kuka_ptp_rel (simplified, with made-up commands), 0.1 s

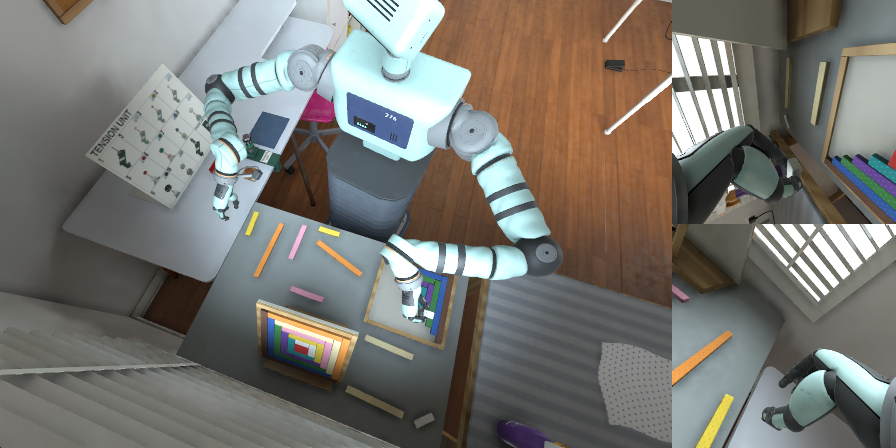R joints 33 67 -24 126 74 -95 81, 469 -280 132, -1 0 -100, 100 0 -1, 18, tips 12 18 105, 12 61 106, 6 36 62. L joints 64 67 -67 123 94 -148 116, 450 338 136, -21 69 -70, -98 -19 11, 6, tips 13 -26 104, 13 -51 105, 5 -38 53. Torso joints 243. Base. Camera 657 194 940, -35 -21 -91, -50 86 0

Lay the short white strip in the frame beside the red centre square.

R: PTP_REL {A1 0.12, A2 0.08, A3 0.05, A4 0.06, A5 0.17, A6 -0.10, A7 0.08}
L: PTP_REL {A1 -0.86, A2 -2.43, A3 -2.05, A4 -1.39, A5 -1.37, A6 0.22, A7 2.15}
L: GRIP(0.0)
